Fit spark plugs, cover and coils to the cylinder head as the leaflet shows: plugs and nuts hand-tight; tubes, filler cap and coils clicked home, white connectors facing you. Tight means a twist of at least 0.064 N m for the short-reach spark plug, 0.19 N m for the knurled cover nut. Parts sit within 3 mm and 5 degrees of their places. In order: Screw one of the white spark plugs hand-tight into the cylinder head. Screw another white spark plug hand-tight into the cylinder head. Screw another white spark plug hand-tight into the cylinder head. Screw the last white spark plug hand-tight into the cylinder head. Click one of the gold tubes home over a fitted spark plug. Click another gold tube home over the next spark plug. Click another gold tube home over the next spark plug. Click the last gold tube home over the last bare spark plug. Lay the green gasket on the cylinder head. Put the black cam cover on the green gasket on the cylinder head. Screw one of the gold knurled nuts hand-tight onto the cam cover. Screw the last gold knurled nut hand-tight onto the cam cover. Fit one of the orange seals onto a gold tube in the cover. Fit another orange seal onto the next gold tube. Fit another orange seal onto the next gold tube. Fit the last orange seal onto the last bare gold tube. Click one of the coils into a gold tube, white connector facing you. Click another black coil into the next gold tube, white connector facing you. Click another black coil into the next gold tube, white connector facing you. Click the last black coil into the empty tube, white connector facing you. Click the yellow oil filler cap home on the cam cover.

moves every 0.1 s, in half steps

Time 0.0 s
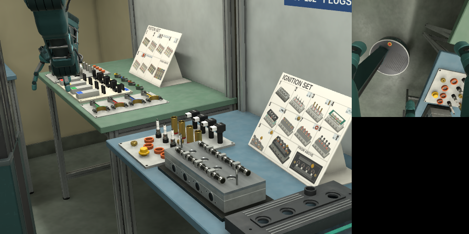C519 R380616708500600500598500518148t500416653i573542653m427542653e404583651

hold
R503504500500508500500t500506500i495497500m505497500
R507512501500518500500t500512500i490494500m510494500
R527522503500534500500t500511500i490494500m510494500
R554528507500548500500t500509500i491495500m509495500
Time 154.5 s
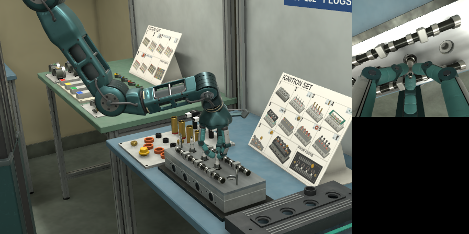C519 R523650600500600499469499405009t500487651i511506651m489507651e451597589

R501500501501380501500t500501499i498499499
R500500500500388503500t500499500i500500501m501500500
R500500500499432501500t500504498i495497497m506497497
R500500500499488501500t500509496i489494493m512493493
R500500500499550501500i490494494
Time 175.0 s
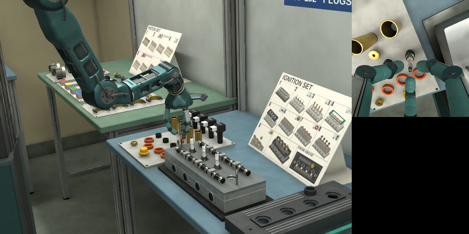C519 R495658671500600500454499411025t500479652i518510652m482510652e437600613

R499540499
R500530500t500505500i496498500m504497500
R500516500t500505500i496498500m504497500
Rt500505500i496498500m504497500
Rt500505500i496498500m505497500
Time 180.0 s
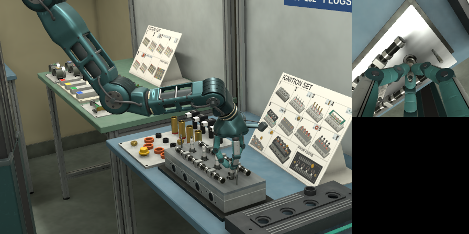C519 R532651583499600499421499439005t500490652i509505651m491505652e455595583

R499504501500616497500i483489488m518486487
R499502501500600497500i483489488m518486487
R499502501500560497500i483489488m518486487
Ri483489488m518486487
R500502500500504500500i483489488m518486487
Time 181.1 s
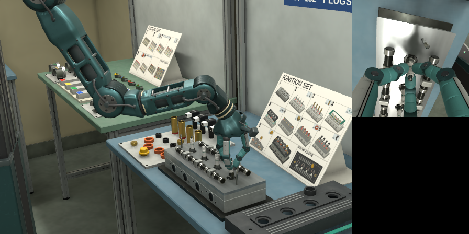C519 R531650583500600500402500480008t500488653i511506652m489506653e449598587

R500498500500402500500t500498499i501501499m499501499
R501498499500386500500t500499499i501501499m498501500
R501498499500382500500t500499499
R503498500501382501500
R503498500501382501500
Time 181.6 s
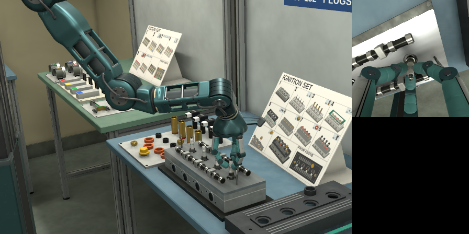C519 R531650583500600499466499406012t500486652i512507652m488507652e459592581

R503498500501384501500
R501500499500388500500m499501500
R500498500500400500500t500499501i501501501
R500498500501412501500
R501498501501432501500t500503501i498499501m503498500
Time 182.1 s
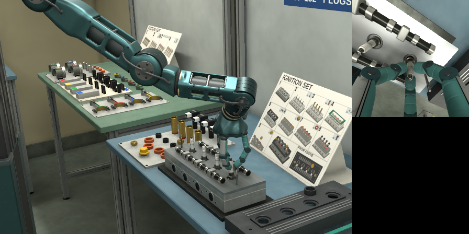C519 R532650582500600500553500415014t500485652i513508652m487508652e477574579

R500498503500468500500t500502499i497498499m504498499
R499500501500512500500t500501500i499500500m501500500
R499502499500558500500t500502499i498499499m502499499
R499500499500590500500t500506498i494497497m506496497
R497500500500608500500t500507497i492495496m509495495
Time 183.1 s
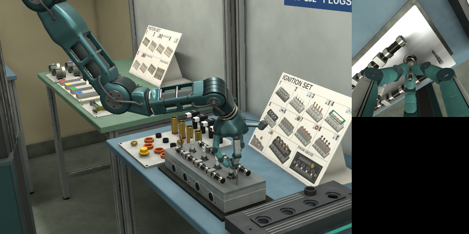C519 R532650582500600500424500435006t500489652i509505651m490506651e455594583

R499500501499616499500t500509495i489494493
R499500501500608500500t500507496i491495495m509495495
R499498501499566499500t500503498i497498498m503498498
R501498501499516499500t500499500i501500500m499500500
R500500500499456501500t500499500m499501500
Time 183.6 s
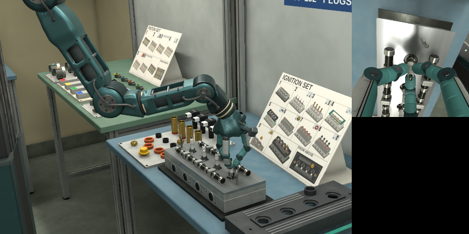C519 R532650583500600500401500485008t500488652i511506652m489506652e448598588

R499500499499410501500t500498500i501501500m498501500
R499502499500388500500
R500502500501384501500
R503500500501382501500
R503498500500382500500
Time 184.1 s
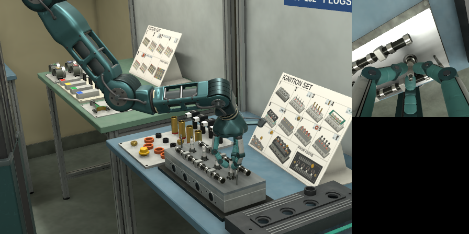C519 R532650583500600499460499408011t500486652i512507652m488507652e458592582

R501498499500384500500
R500500500501384501500t500499500i501500500
R500498500501396501500t500498500i501501500m499500500
R500498500501410501500
R500498500500424500500t500502501i499499501m501499501
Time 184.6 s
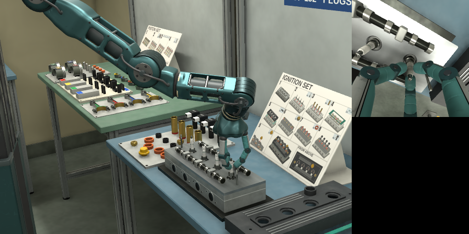C519 R532650582500600500549500413014t500484652i513507652m487507652e476576579

R500498503500456500500t500501500i499499500m501499500
R499500501499496501500t500505498i493496497m507496497
R499500499499544501500t500501500i499500500m501500500
R499500499500582500500t500504498i495497497m506497497
R499500499500604500500t500508497i491495495m510494495
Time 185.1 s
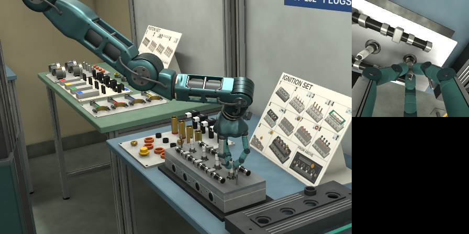C519 R532650582500600499524500403008t500487652i510506651m490506652e474578579

R499500501500612500500t500510495i488493493m512493493
R499500501500616497500t500511494i487493492m513493492
R499500501500618497500t500511494i487492492m513492491
R499500501501618499500
R499500501500618500500m513492492
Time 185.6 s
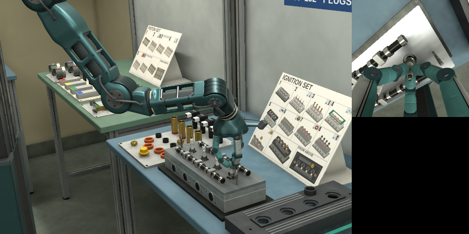C519 R531650582499600500428500430005t500489651i509505651m491505651e456594582

R499498501500614500500
R499498501499612499500
R501498501500584497500
R501498501499542499500
hold
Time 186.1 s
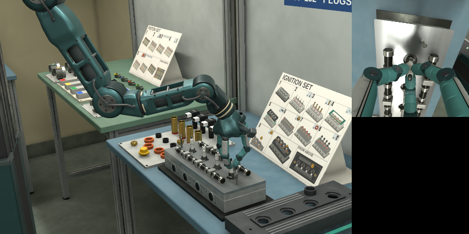C519 R531650582500600500400500492005t500489651i509505651m491505651e448598588

hold
Rt500507497i492495496m508495496
R501498501500494500500t500503499i496498498m504498498
R501498501500482500500t500499500i499500500m501500500
R500500500500446500500i500500499m499500500
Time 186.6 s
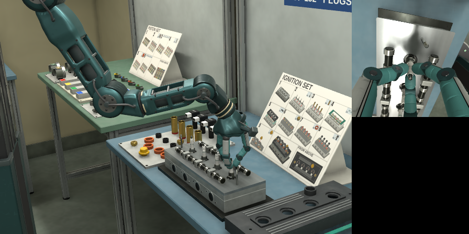C519 R531650583500600500402500483008t500487652i511506652m490506652e449598588

R500500500499408501500t500499499i501500499
R500502500500388500500m499500499
R501502499501382501500
R501500499501382501500
R501498499500384500500
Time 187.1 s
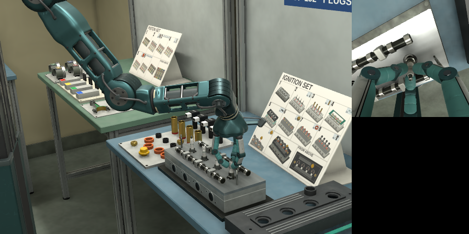C519 R532650583500600499462499408010t500487651i511507651m489507651e459592581

R500500500500382500500
R500500500501384501500
R501498501501398501500
R501498501501412501500
R500498500500426500500t500500502i500500502m500500502
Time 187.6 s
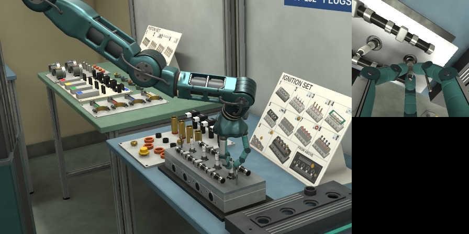C519 R532650583500600500550500413010t500486651i511506651m488507651e477575579

R499498501t500502502i499499502m498501502
R499500501499502501500t500499501i501501501m499500501
R499502499499550501500t500506497i493496496m508495496
R500500497500584500500t500510495i487492492m515491492
R499500499501604499500t500512494i485491491m517490490
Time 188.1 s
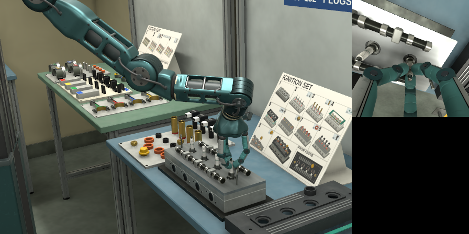C519 R532650582500600499523499403006t500488652i509505651m490506652e474578579

R499500501501612499500t500512494m515491491
R497500500500618500500i487492492
R499498501500618500500t500511495i488493493m514492492
R499498501500618500500t500510495m513492492
R499500501500616497500i488493493m512493493
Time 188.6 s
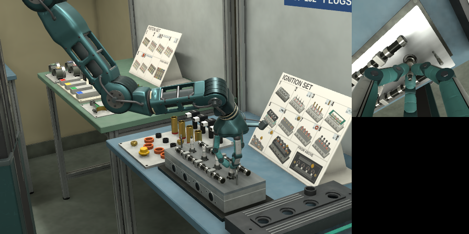C519 R532650582499600500427499432005t500489652i509505651m490506652e456594582

R499500501499614499500t500509496i489493494
R499498501499612499500t500508496i491494495m510494494
R500498503499576499500t500504499i496497498m505497498
R500498503499528499500t500500499i500500499m499500500
R499500501497468500500t500499500i501500500
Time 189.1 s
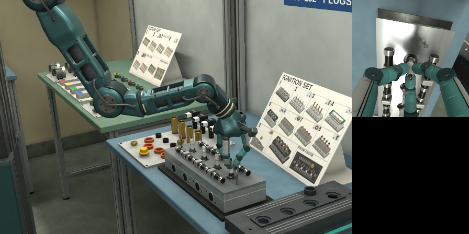C519 R532650583500600501401500487008t500488652i511506652m489506652e449598588

R500502500499418501500t500498499i501500499m499501499
R500502500499390501500t500498500i501500499m498501500
R501500499500382500500m498501500
R501500499501382499500
R501498499503382500500
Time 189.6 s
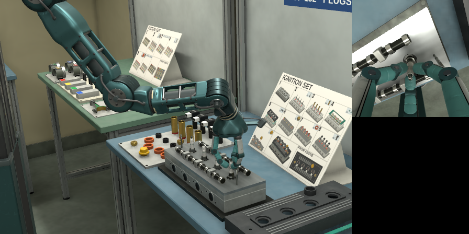C519 R531650583500600499456500410012t500486652i512507651m487507652e457593582

R501498499501384501500
R503498500499384501500
R501500501500392500500t500499500i501501500m499500500
R500498503501406501500i501501501
R500498500501420501500t500501500m501500500
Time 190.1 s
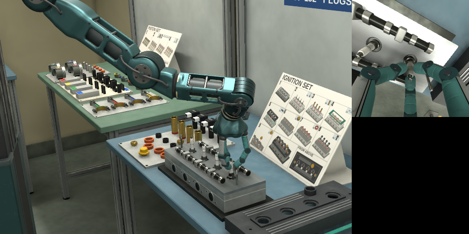C519 R532650583500600500547500412014t500485652i513507652m487508652e476576579

R500498500499450501500t500504500i498499501m503498500
R499500501499488501500t500502499i498499499m502499499
R499500501500536500500t500506497i492495496m508495496
R499500499500576500500t500508496i489494494m511494494
R499500499500600500500t500506497i493496496m509495495
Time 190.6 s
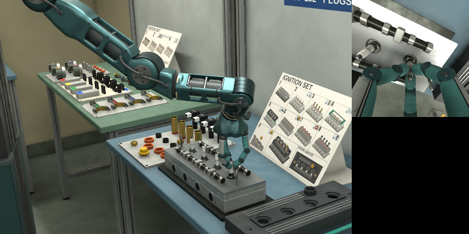C519 R532650583500600500528500404006t500488651i509505651m490506651e475577579

R499500499500610500500t500507497i492495496m510494495
R497500500500616497500t500508496i491495494m511493493
R497500500500618497500t500509495i489494493m513493492
R499500501501620499500t500511494i488493492m514492491
R499500501500618500500t500510495
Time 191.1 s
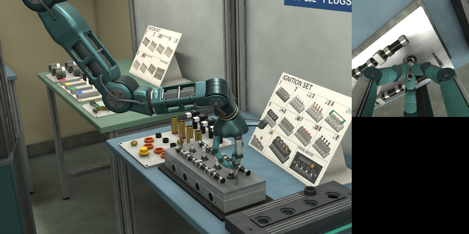C519 R532650582499600500431500427006t500489651i509505650m490506651e457593582

R499498501499616499500
R499498501499614499500
R500498503500592497500
R500498503500550497500
hold
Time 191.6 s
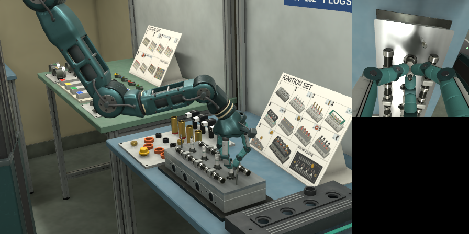C519 R531650582500600501400500492006t500489651i509505650m490506651e449598588

hold
hold
R500498503497494500500t500506497i493496496m508495495
R500498503497482500500t500501500i499500500m501500500
R499498501499446501500t500499500i501500500m499500500
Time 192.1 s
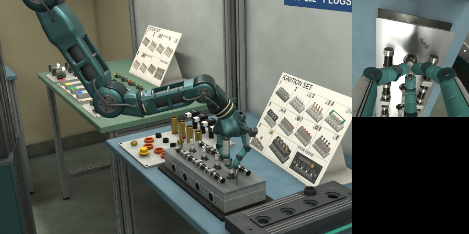C519 R531650583500600500401500483008t500488652i510506651m489506652e449598588

R499500501501408501500t500499500m499501500
R500500500500386500500i500500499
R501500499500384500500
R501500499500384500500
R503500500501382501500i498499499
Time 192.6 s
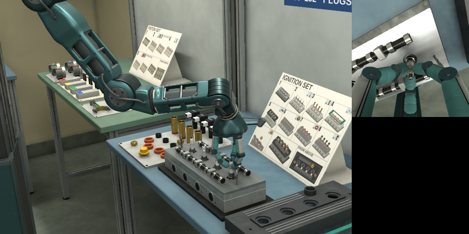C519 R531650583500600499461499408010t500487652i512507651m489507651e458592582

R503500500501382501500t500500499
R503498500501386501500
R500498500501396501500
R500498500501410501500
R499498501500426500500t500500502i500500502m501499501
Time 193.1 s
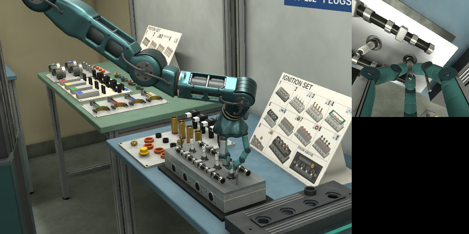C519 R532650582500600500550500413010t500486651i511506651m488507652e477575579

R499498501500460500500t500498501i502501501m500500501
R499500501500502500500t500503499i496497498m506496497
R500500500500550500500t500508495i489494493m512493492
R499500499500584500500t500510494i487492491m515491490
R499500499500604500500t500507496i490494494m512493492
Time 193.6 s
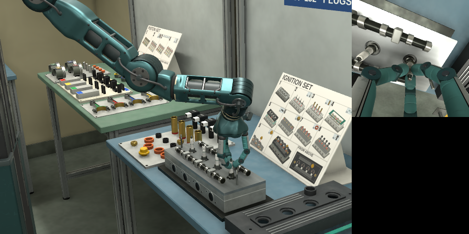C519 R532650582500600499522500402006t500488650i509505650m490506651e474578579

R499498501500612500500t500508496i489494493m513493492
R499498501501616499500
R499498501500618497500
R499498501500618497500
R499498501499616499500
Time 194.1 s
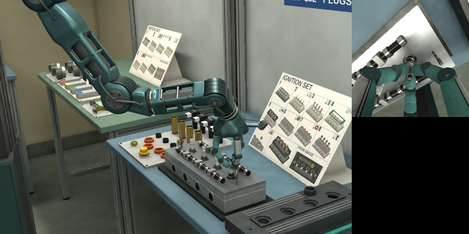C519 R532650582499600500427500432006t500488650i509505650m490506651e456594583

R499498501499616499500
R499498501499612499500t500507496i490494494m511493493
R500496503500576497500t500503498i496497497m505497497
R501496501500528497500t500499500i501500500m499500500
R501498501499468499500
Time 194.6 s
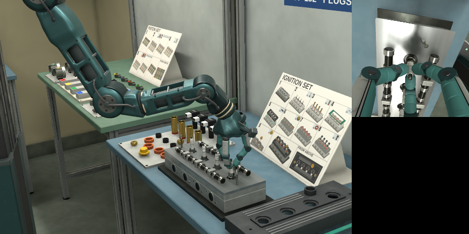C519 R532650583500600501401500486008t500487650i511506651m489506651e448598587

R500500500497418500500
R500500500499390501500t500501500i498499499
R501500499500382500500
R501500499500382500500
R501500499500382500500i497498499
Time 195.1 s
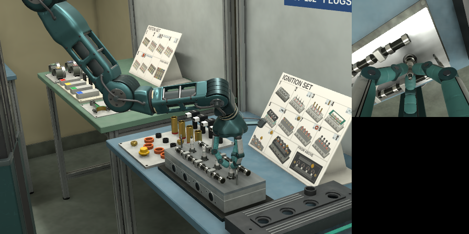C519 R531650582500600499456499410009t500487651i511506651m489506651e457593582

R501500501501384501500
R501498501501384501500t500502499m501499500
R501498501501394501500
R500498500501406501500i497498498
R500498500500418500500t500498501i500500501m501500500
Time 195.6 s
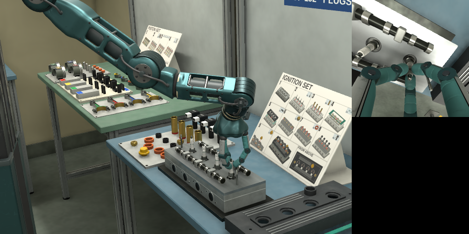C519 R532650582500600500547500412008t500487651i510506650m489506652e476576579

R499498501500448500500t500502499i496498498m506496497
R499500501500488500500t500508497i490494495m512493494
R499500499500536500500t500509496i488493493m513492492
R500500500500576500500t500505498i492496496m509495495
R500500500500600500500
